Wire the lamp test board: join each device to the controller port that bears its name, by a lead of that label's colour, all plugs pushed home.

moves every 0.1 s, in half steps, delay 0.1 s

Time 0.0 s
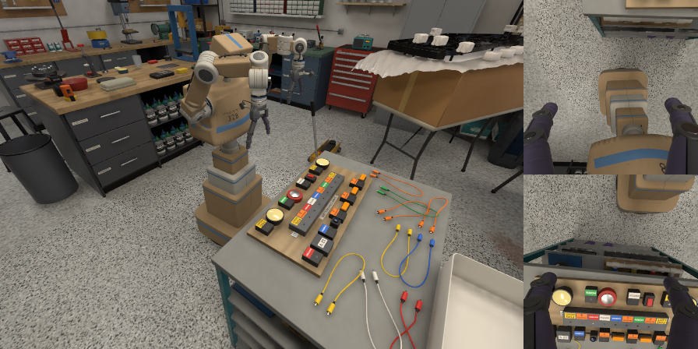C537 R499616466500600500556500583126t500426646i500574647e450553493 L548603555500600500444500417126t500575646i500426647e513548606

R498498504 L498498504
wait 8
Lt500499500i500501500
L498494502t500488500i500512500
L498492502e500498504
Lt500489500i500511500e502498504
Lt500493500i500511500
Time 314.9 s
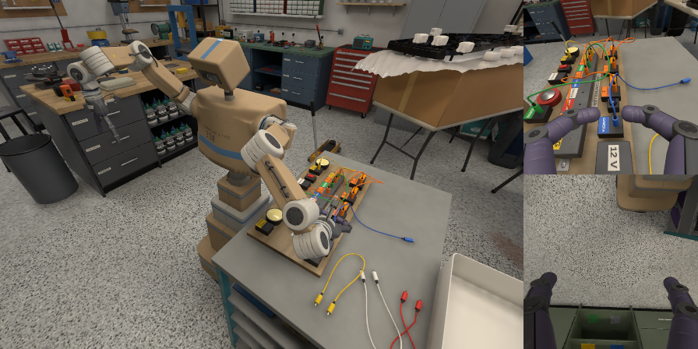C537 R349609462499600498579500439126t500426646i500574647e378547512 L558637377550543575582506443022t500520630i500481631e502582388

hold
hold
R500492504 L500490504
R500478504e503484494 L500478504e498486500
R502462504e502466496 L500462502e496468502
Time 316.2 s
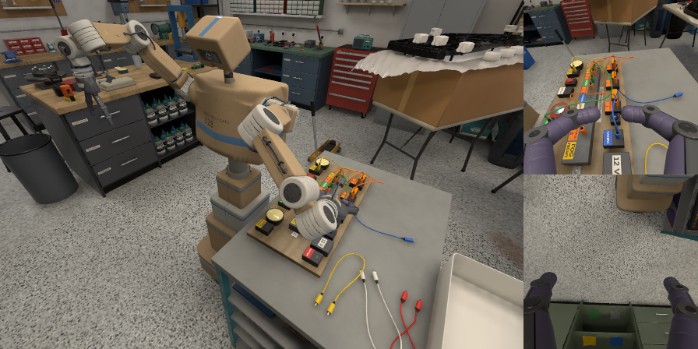C537 R350589462498600498579500439126t500426646i500574647e381528510 L558617377550543575581507442022t500520630i500481631e501565389

R500464504e496462496 L498462504e502466498
R500476504e492472499 L498474504e502478498
hold
hold
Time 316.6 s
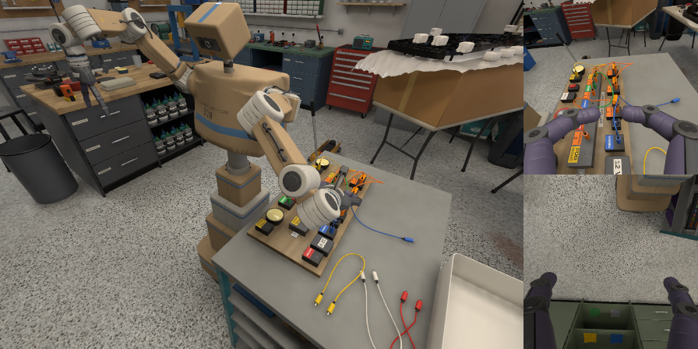C537 R350581462499600498579500439126t500426646i500574647e379519511 L558610378550542575581507442022t500520630i500481631e501557389

hold
hold
hold
L500496504 B498500500
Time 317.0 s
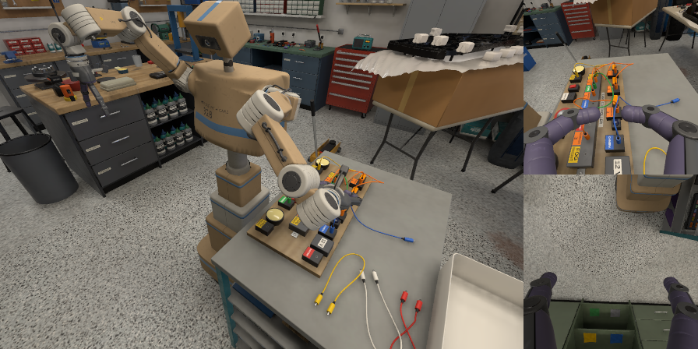C537 R350581462499600498579500439126t500426646i500574647e380520511 L558610377550542575581507442022t500520630i500481631e501557389

B490499500
B476498500
B462496500
B451495500
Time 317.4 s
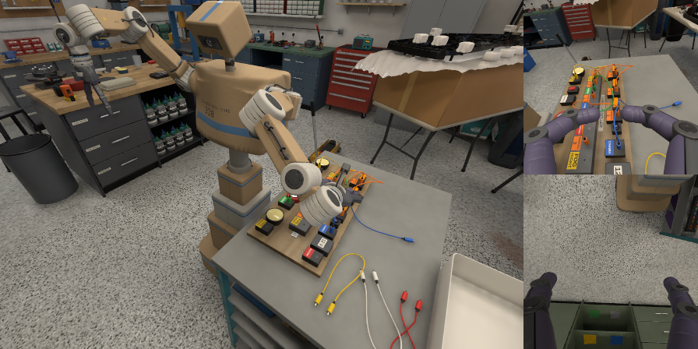C537 R352581467499600499579500439126t500426646i500574647e382519515 L561610382550542576581507442022t500520630i500481631e503557393

B442494500
B436494499
B437494499
B439494500
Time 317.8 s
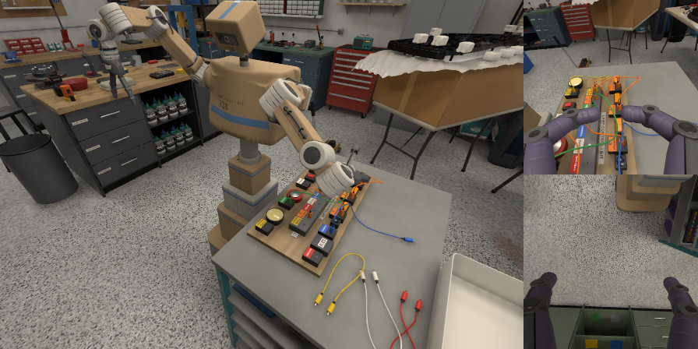C537 R366581488498600498579500438126t500426646i500574647e394519535 L575610404550543575581507442022t500520630i500481631e515556412

B446495500
B455496500
B468497500
B483498500
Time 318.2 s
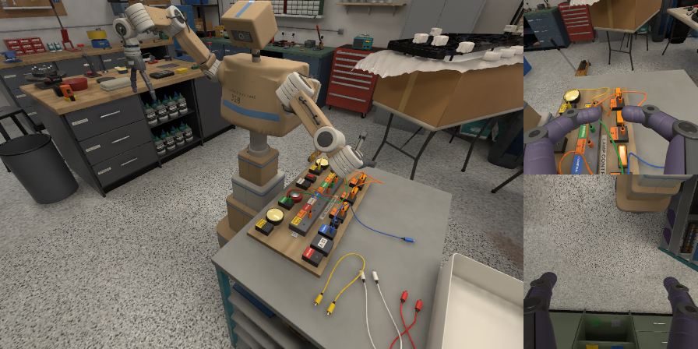C537 R377581506498600498579500438126t500426646i500574647e406520552 L586610421550543575581507442022t500520630i500481631e527557431

hold
hold
hold
hold
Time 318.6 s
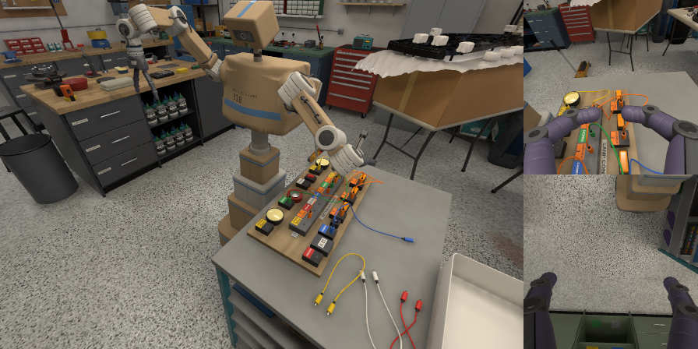C537 R378582507499600499579500438126t500426646i500574647e408520556 L587610422550542575581507442022t500520630i500481631e529557434

hold
hold
hold
hold
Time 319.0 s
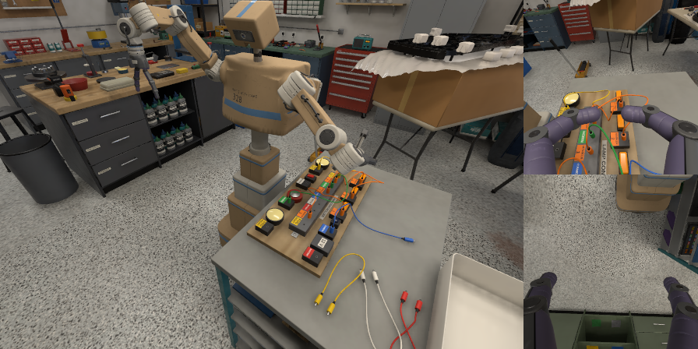C537 R378581508499600498579500438126t500426646i500574647e408520557 L587610423550543575581507442022t500520630i500481631e529557435

R500498504
L508496501500504504500
L518498496503510512500
L527498489506518519500
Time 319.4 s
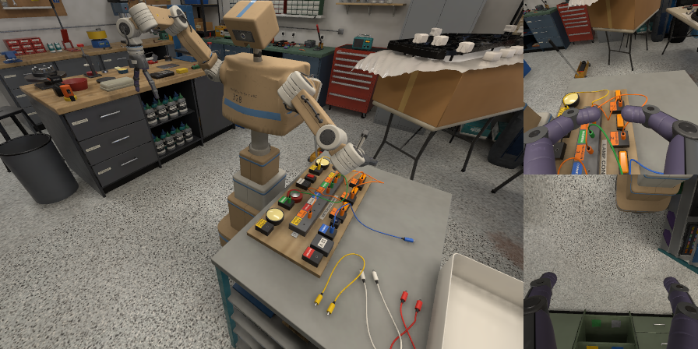C537 R378581508499600498579500438126t500426646i500574647e409520557 L588610422551543575580509441022t500520630i500481631e529557434

L536500480511526525500
L547500473513536531500
L557500468516544537500
L565498463520552542500
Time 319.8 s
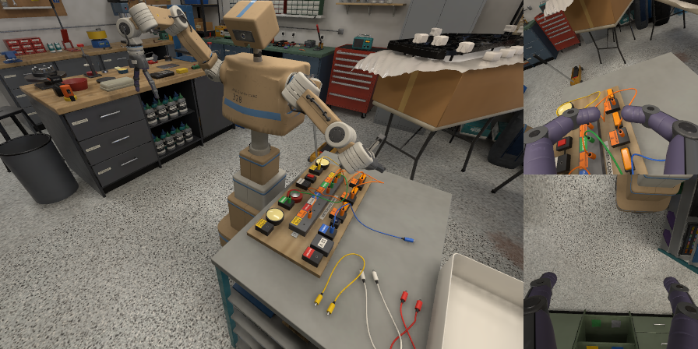C537 R378581508499600498579500438126t500426646i500574647e409520557 L597611417557548567563528427022t500520630i500481631e533557433

L568498459525558544500
L572498456531564545500e525506491
L572496452535572545500
L573494450541580546500
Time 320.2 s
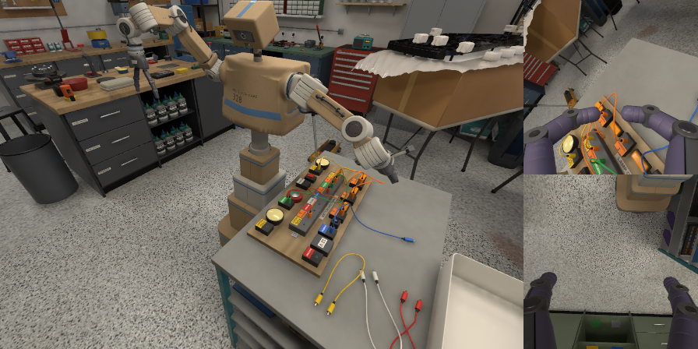C537 R378581508499600498579500438126t500426646i500574647e409520557 L611611407565556552515557419022t500520630i500481631e538557432

L571494448545586544500
L569494451548590541500
L563492451554594539500e533504493
L556492454558598534500e530502495
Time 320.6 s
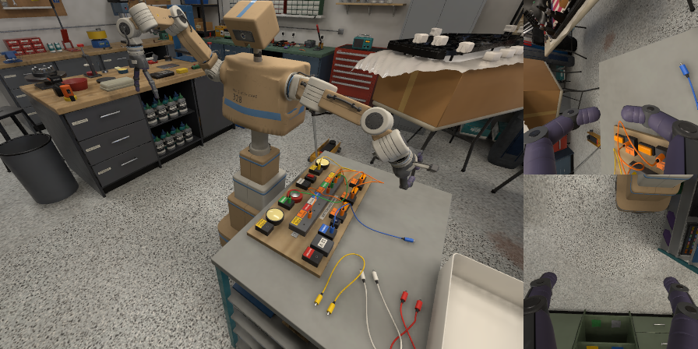C537 R378581508499600498579500438126t500426646i500574647e408520557 L628611394572564527446575462022t500519630i500481631e548558430

L546492461557598530500
L539494468557596526500
L531496473557596522500
L526498479556596520500
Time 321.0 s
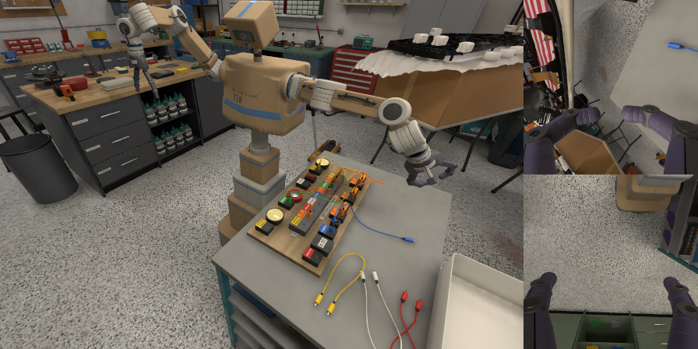C537 R378581508499600498579500438126t500426646i500574647e408520557 L636611386570571509430566528022t500519630i500481631e553559430

L517500486556594516500
L511502491552588515500
L506504497545582511500
L500504502541576512500
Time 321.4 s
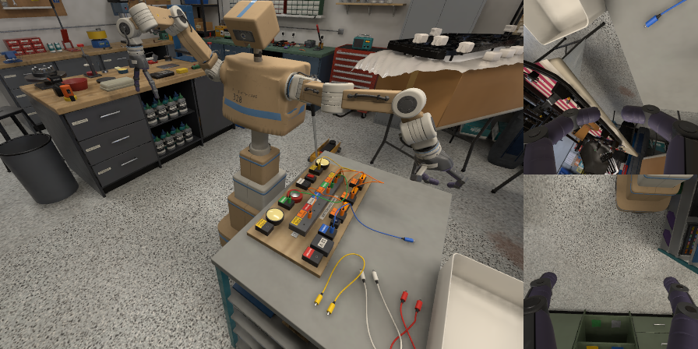C537 R378581508499600498579500438126t500426646i500574647e408520557 L639612382562578494462536585022t500519630i500481631e560560430

L497502506537570508500
L495502509533562509500
L495502511527552507500
L495502511521544506500
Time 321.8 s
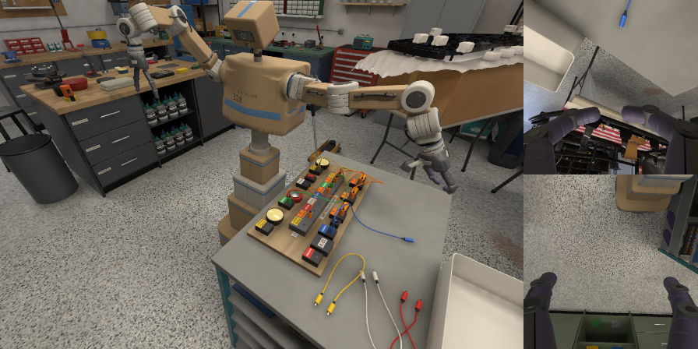C537 R378581508499600498579500438126t500426646i500574647e408520556 L638613383552585488506510599022t500519630i500481631e565560430

L495502509515534505500
L495500509510524503500
L497498508506514501500
hold
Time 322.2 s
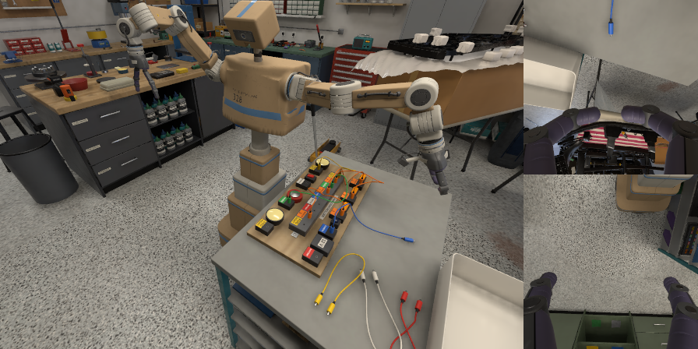C537 R378581508499600498579500438126t500426646i500574647e408520556 L637614384547587485528501596022t500519630i500481631e567560431

L498496504502502500500
hold
hold
L499522506
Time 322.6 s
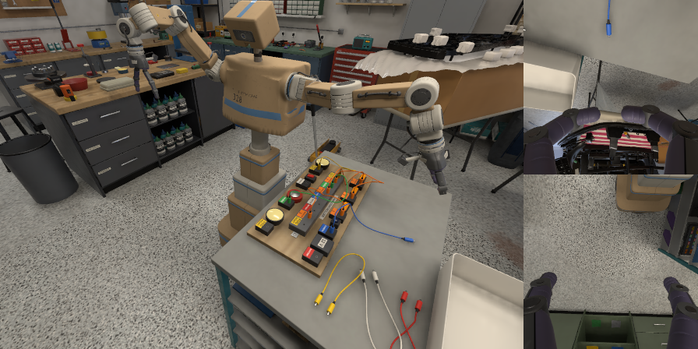C537 R378581508499600498579500438126t500426646i500574647e408520556 L637614384547587486530499595022t500519630i500481631e568560431

L499550506498500498500
R500500504 L498574504498498496500
L498586504497498494500
L498592504497500494500
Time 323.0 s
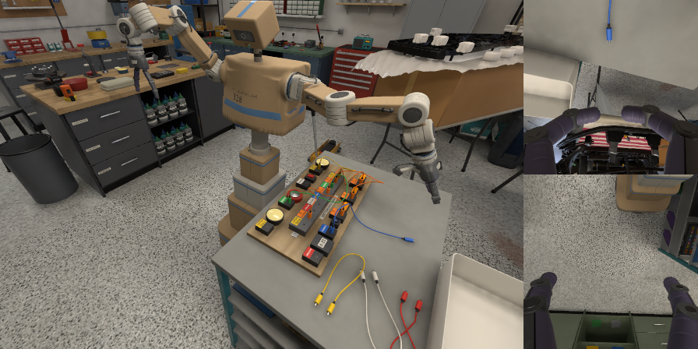C537 R378581508499600498579500438126t500426646i500574647e408520556 L637626384548587485529500596022t500519630i500481631e564568429

L498596504497500492500
L500596504497500492500e481590506
L498596504497500492500e489596511
L500596504497500494500
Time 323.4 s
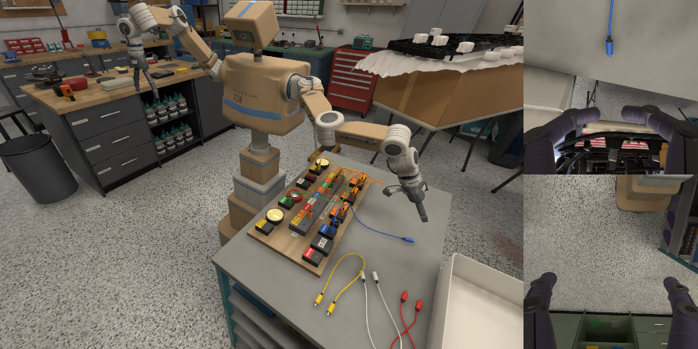C537 R378581508499600498579500438126t500426646i500574647e408520557 L637646384553584484529500596022t500519630i500481631e559585428

L498590504498500496500
L498570504
L498550504
L498524504
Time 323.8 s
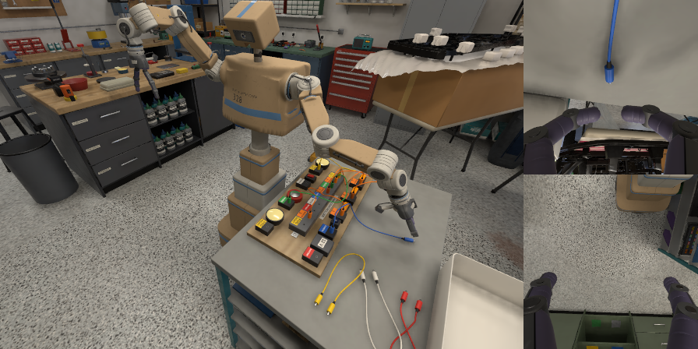C537 R378581508499600498579500438126t500426646i500574647e409520556 L637664384555582483529500596022t500519630i500481631e559599431

L498506502
hold
hold
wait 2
L502516504
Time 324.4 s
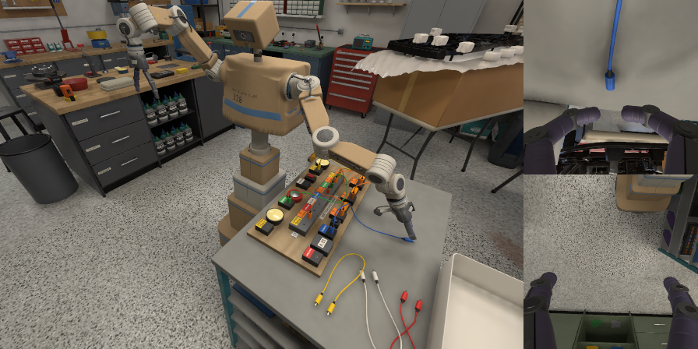C537 R378581508499600498579500438126t500426646i500574647e409520556 L637666384554582483529500596022t500519630i500481631e559601432

L502536502500502498500
L502546502
L502542502
L502534504498502500500
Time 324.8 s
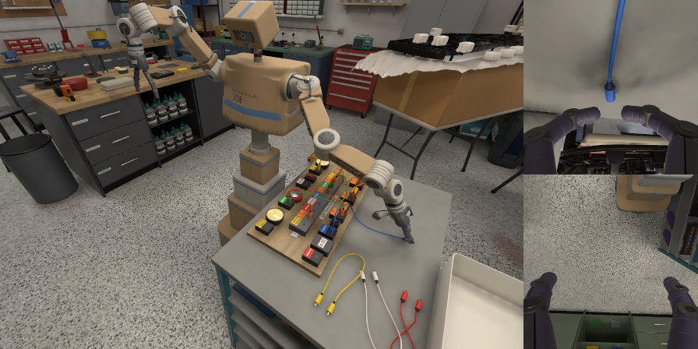C537 R378581508499600498579500438126t500426646i500574647e409520556 L637673384555582483530500595022t500519630i500481631e561604433

L500528504
L498514504
hold
hold
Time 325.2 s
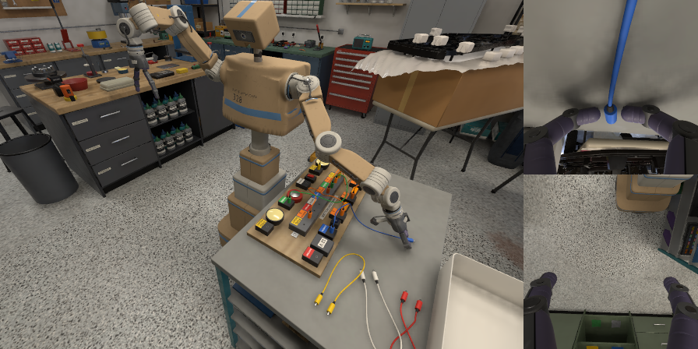C537 R378581508499600498579500438126t500426646i500574647e409520556 L638679384555582482531501595022t500519630i500481630e563607435

hold
Lt500496500i500505500
hold
Li500505500
Lt500497500i500505500
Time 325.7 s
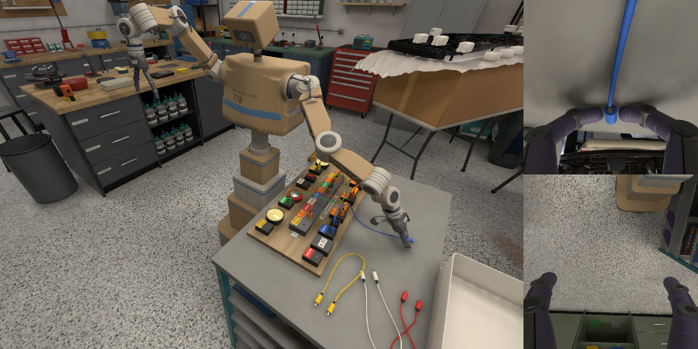C537 R378581508499600498579500438126t500426646i500574647e409520556 L638679384555582482531501595015t500516629i500485630e563607435

Li500505500
Lt500497500i500500501
Lt500495497i500510494
Lt500488491i500521485
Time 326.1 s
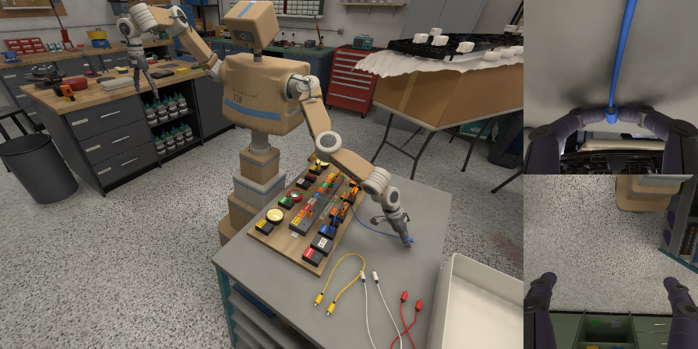C537 R378581508499600498579500438126t500426646i500574647e409520556 L637679384555582482531501595011t500514630i500487631e563607435

Lt500485489i500525480
Lt500489493i500520487
L498482504t500491496i500517491
L500454504t500492496i500515492
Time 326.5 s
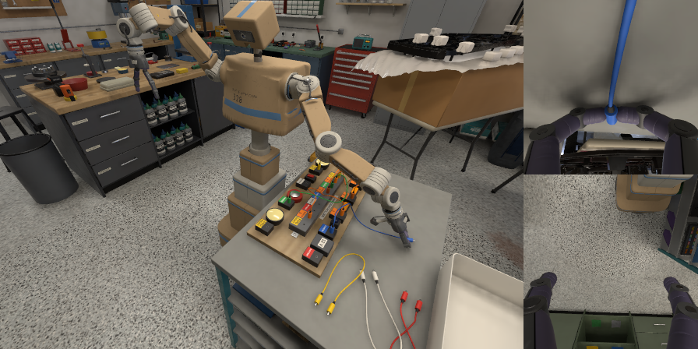C537 R378581508499600498579500438126t500426646i500574647e409520556 L637679384555582482531501595009t500513629i500488630e563607435

L500426504
L500404502e482454480
L498398502t500489494i500517489
L500396504t500487492i500520486
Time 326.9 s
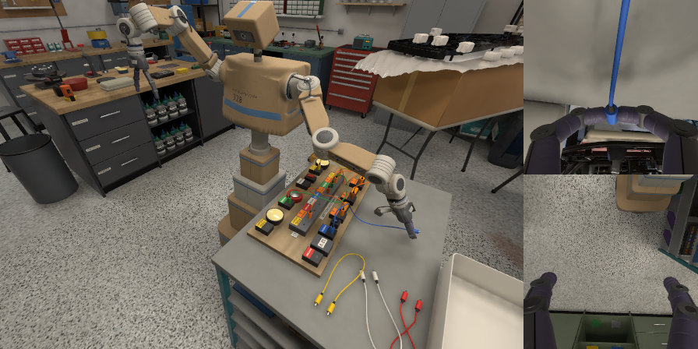C537 R378581508498600498579500438126t500426646i500574647e409520556 L638664384555582481531501595008t500514629i500489630e559603432

L500422504t500486491i500523484
L500456504t500484489i500526481
Li500525481
Lt500488492i500520486
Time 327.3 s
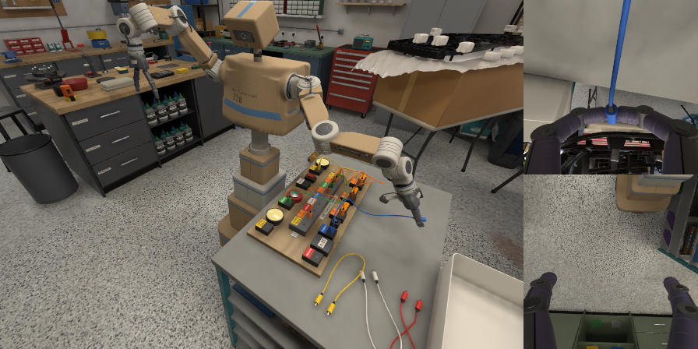C537 R378581508499600498579500438126t500426646i500574647e409520556 L638651384555582482531501595008t500513629i500489630e558595430

Lt500491495i500515490
Lt500492495i500515491
hold
hold
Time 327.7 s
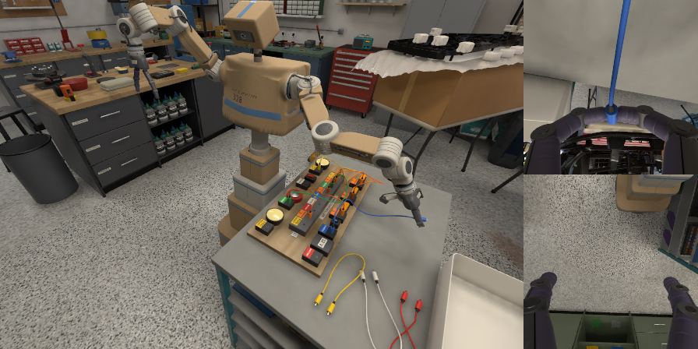C537 R378581508499600498579500438126t500426646i500574647e409520556 L638651384555582482531501595008t500514629i500489630e558595430

hold
B495496500
B486488500
B474478500
B465470500
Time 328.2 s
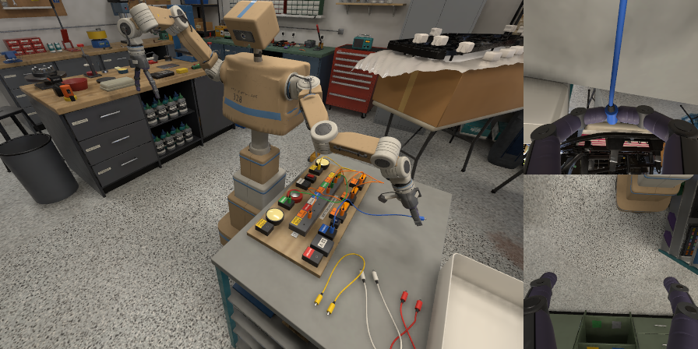C537 R378581512498600499579501438126t500426646i500574647e408520560 L637652388555582482531500595008t500514629i500489630e557595433

B458464500
L500498504 B454460500
B453460500
B458464500
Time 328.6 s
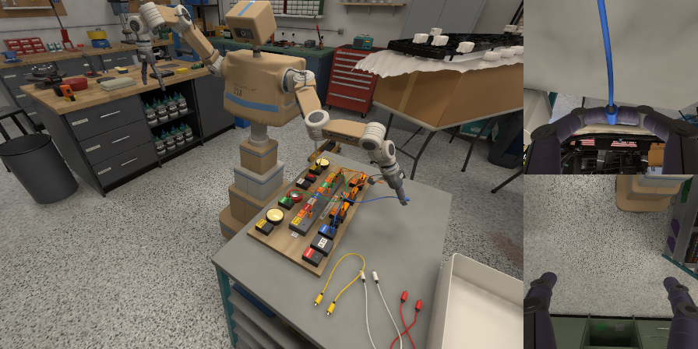C537 R377581540499600498579500438126t500426646i500574647e407520588 L636651415555582482531501595008t500514629i500489630e556595461

B463469500
B474477500
B486487500
hold
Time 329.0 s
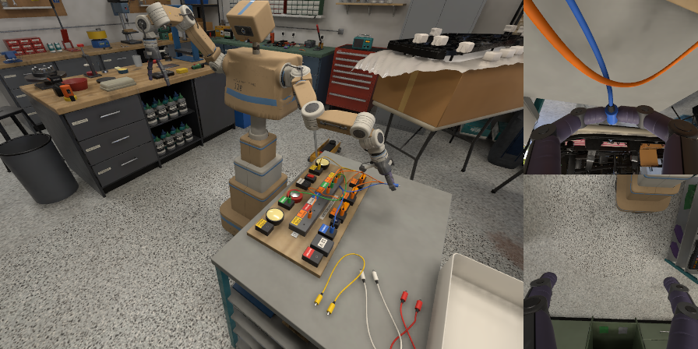C537 R376581554499600498579500438126t500426646i500574647e407520600 L636651430555582482531501595008t500514629i500489630e556595474

hold
hold
hold
hold
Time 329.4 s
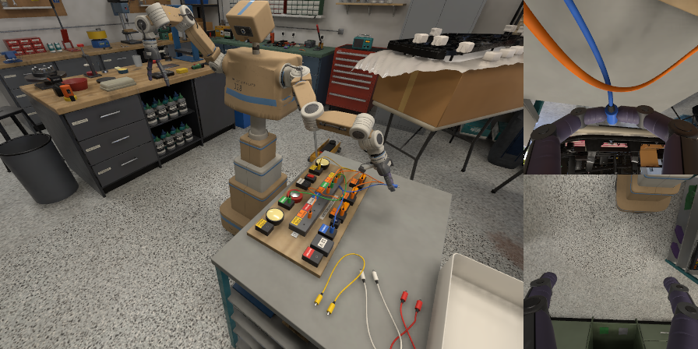C537 R376581553499600499579500438126t500426646i500574647e406520602 L635652429555582482531500595008t500514629i500489630e556595476

hold
hold
hold
hold
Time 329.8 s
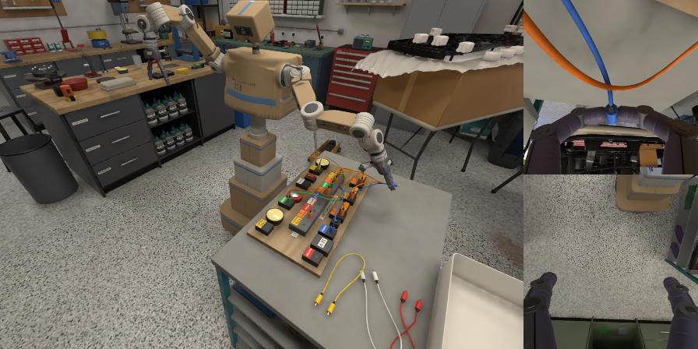C537 R376581554499600498579500438126t500426646i500574647e406520602 L635652430555582482531501595008t500514629i500489630e555595476

hold
L492470505488484501500
L484446504476468502500
L474436503466458505500
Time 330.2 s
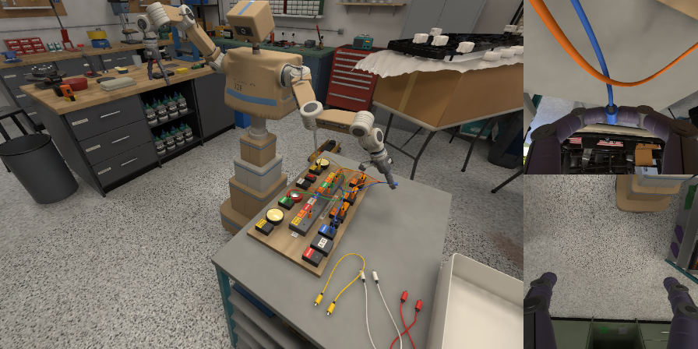C537 R376581554498600498579500438126t500426646i500574647e406520602 L635648430556581482524506597008t500514629i500489630e554594476

L470440503464454506500
L466450503464454506500t500491494i500516489
L460458502464454506500
L454466503464454506500t500489493i500519487
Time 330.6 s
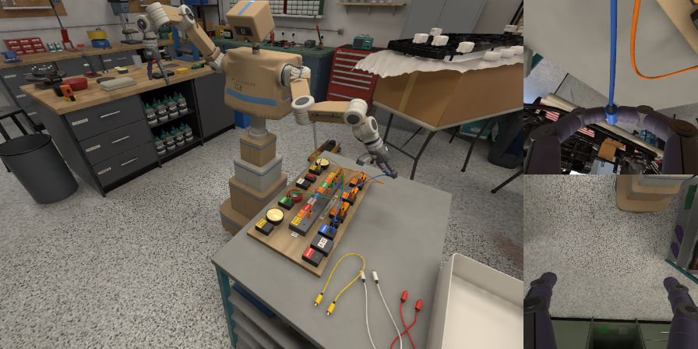C537 R376581554499600498579500438126t500426646i500574647e406520602 L628638430559578480492531595008t500514629i500489630e546588475

L452472503462454504500t500487492i500522484
L452480503462456504500t500485490i500524481
L452484501460456506500t500483489i500527479
L452488501461456508500t500481487i500529476e445486516
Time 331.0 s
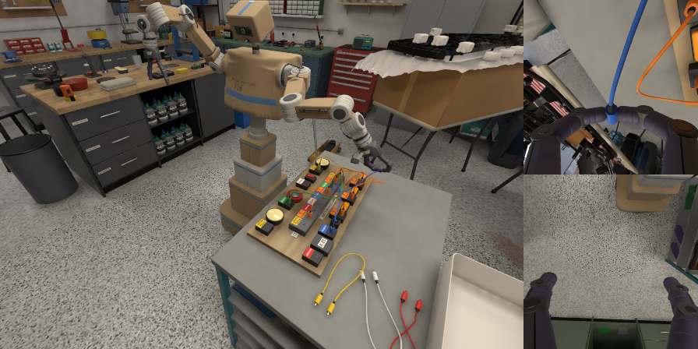C537 R376581554499600498579500438126t500426646i500574647e406520602 L618633429563575478462553576008t500514629i500489630e534586476

L452492503463458508500e448488517
L452494503460458506500e448494519
L452494503460458506500
L452496503458458506500
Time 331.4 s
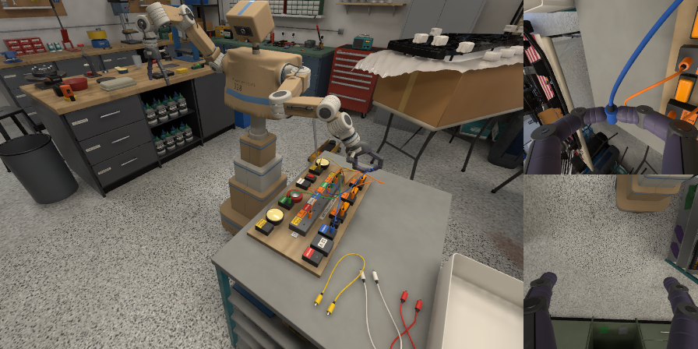C537 R376581554498600498579500438126t500426646i500574647e406520602 L609632429566572477441568544008t500513629i500489630e523584479

L452498503459458508500
L452498503459460508500
L452496501457460508500
L452498503457462508500
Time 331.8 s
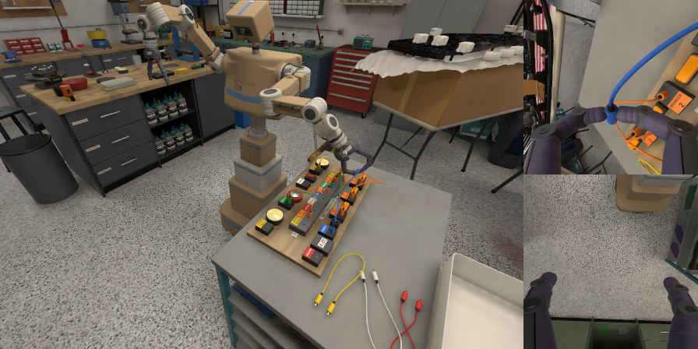C537 R376581554499600498579500438126t500426646i500574647e406520602 L599632429569569476430571504008t500513629i500489630e513583484

L452500503457460508500t500483488i500527478
L452502503457462508500t500481486i500529475
L452504501457462508500
L450510501455462509500t500481487i500528478
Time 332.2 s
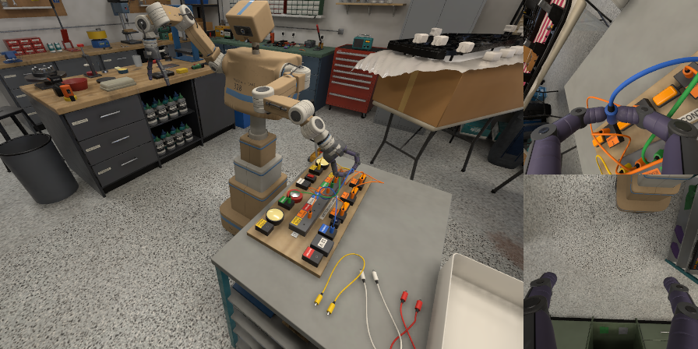C537 R376581554499600498579500438126t500426646i500574647e406520602 L589632429571565474431562463008t500513629i500489630e505583490

L452514501457464508500t500480486i500530476
L452522503455464509500t500481487i500528478
L456528502455464511500t500480486i500531475
L460538502453464511500t500481487i500529478
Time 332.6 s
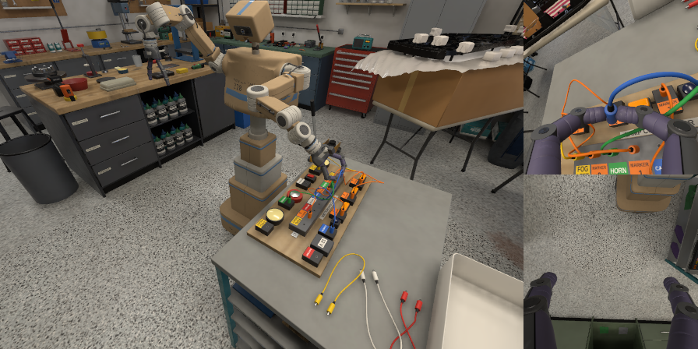C537 R376581554499600498579500438126t500426646i500574647e406520602 L579636429575561473442540429008t500513630i500489631e499583495

L466546501453466511500t500480485i500531474
L472558501455468509500e497524508
L480564502457470508500e502526504
L488560503473482507500
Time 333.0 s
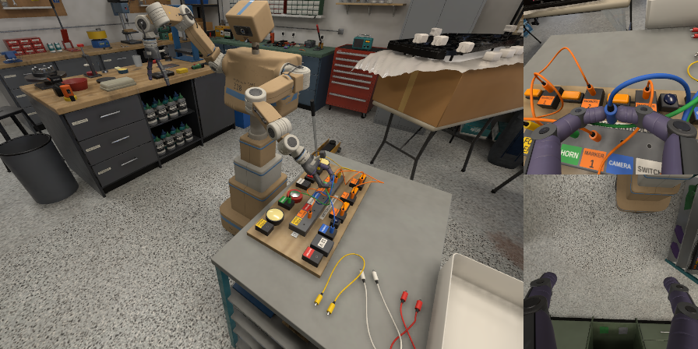C537 R376581554499600498579500438126t500426646i500574647e406520603 L572647428577557472460510409008t500513630i500488631e497587498

L494552505
L498532502t500482488i500528479
Lt500486491i500524484
Lt500489494i500519489
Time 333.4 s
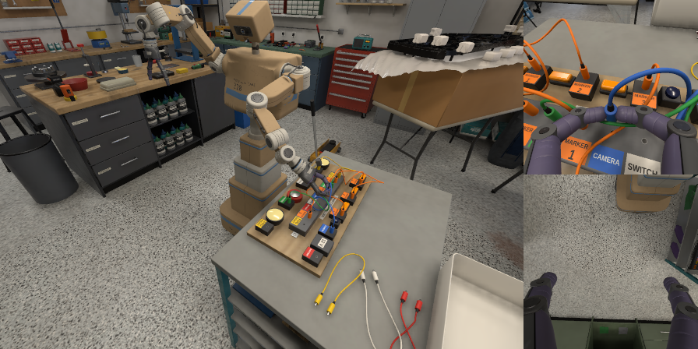C537 R376581554499600498579500438126t500426646i500574647e406520603 L571657428577557471465501406008t500513630i500489631e498592498

Lt500490494i500518490
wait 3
L502498502
hold
hold
L500496502
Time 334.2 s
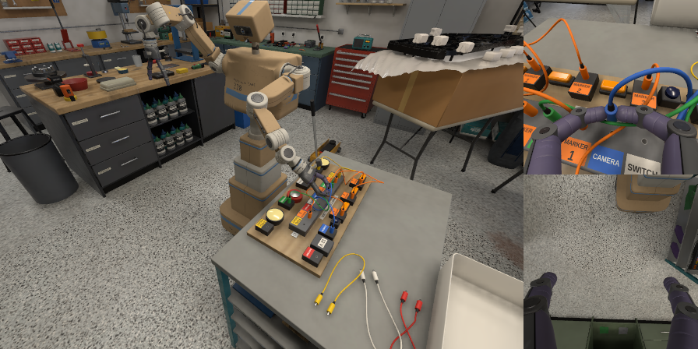C537 R376581554499600498579500438126t500426646i500574647e406520603 L571657428577557471464501407008t500513630i500489632e498592498

hold
L498498502
L496502504500500504500
L495504507503500508500
L495504507503498508500
L493504507503498508500
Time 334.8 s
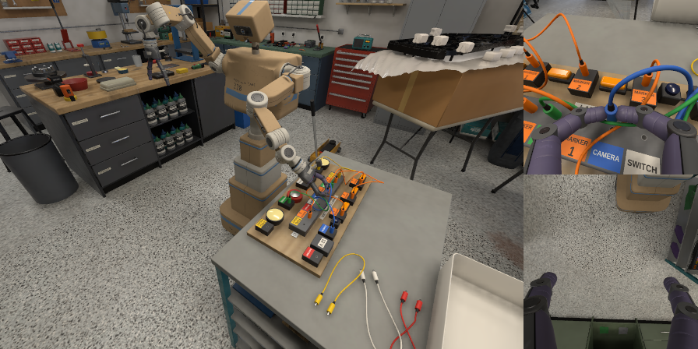C537 R376581554499600498579500438126t500426646i500574647e406520603 L570657429575559472464501407008t500513630i500489632e498592498

L492506505503500508500
L492506505503500506500
L496508504502500504500
L498508504
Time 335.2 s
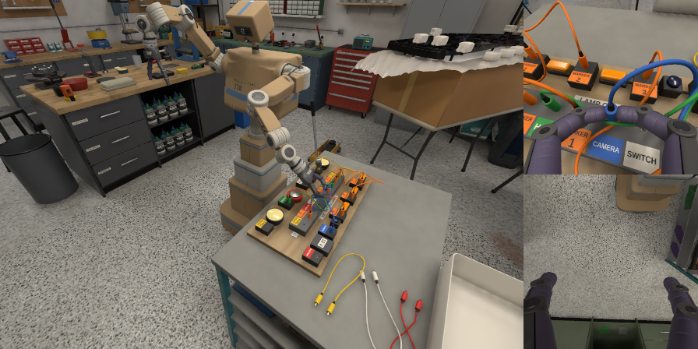C537 R376581554499600498579500438126t500426646i500574647e406520603 L568659429573563474465501406008t500513630i500489632e499590497

L500508502
L500504502t500488493i500519488
L500504502t500486491i500522485
L500504502t500484489i500525482
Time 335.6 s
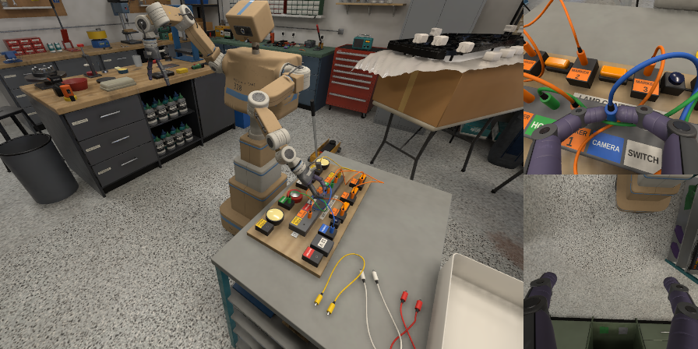C537 R376581554499600498579500438126t500426646i500574647e406520602 L568661429573564474465502406008t500513630i500489632e499591497

L500504502t500482488i500527479
L500504502t500481486i500529476
L500506504t500479484i500532473
L500508504
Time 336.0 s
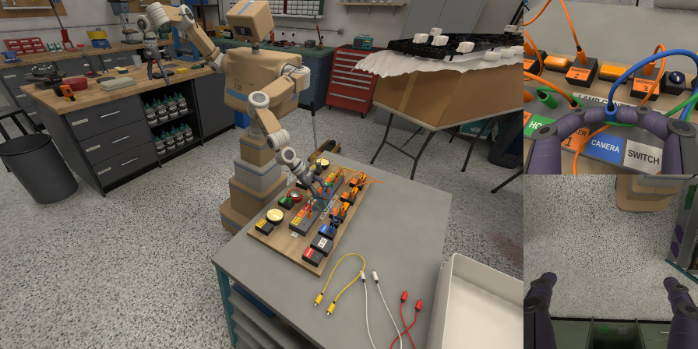C537 R376581554499600498579500438126t500426646i500574647e406520602 L569662429573563474465502406008t500513630i500489631e500592497

L500498502500500500500
hold
hold
hold
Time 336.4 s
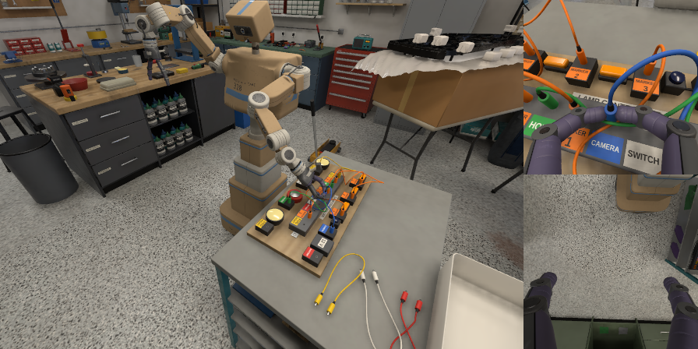C537 R376581554499600498579500438126t500426646i500574647e406520602 L569662429573563474465502406008t500513630i500489632e500592497

hold
hold
L500492504500500502500
L500484504
L500480502500500500500t500480485i500530475
